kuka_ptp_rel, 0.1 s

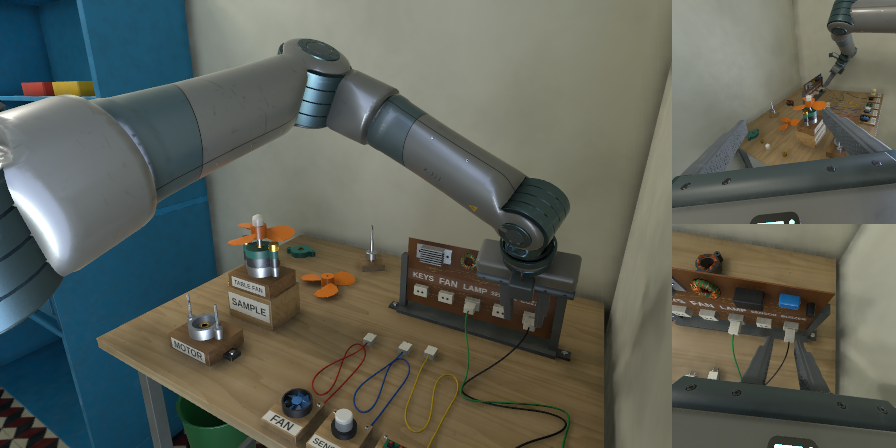R joints 105 18 112 101 -64 -65 75, 504 -748 93, 49 -23 -84, -42 -91 0, 36. L joints 47 34 -25 113 -85 60 -25, 619 51 310, 25 -95 -20, -97 -25 -3, 128. Torso joints 678. Base. Camera -120 -516 463, 94 13 -33, 13 -99 -1

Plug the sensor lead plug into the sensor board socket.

R: PTP_REL {A1 0.41, A2 -2.47, A3 0.46, A4 3.66, A5 0.90, A6 -0.09, A7 -0.66}
